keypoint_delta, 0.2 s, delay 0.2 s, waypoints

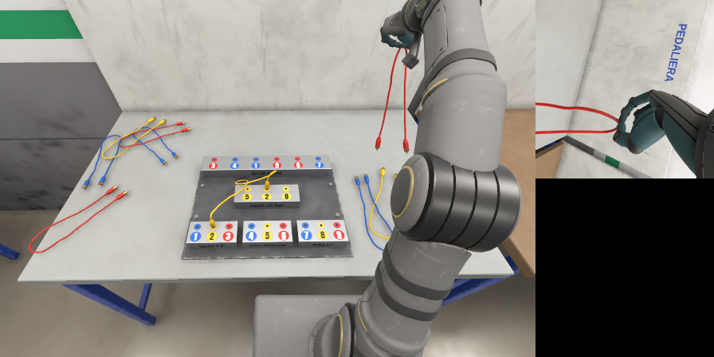R 306 229 590, 63 65 43, -57 1 82, 0, tips 15 32 92, 19 43 93, 5 38 53. Base. Head 0 50. Camera 651, 0 77 64, 100 0 0

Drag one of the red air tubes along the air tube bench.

R499500500501500500501500500t500506497i499494496m500500500 B516425500
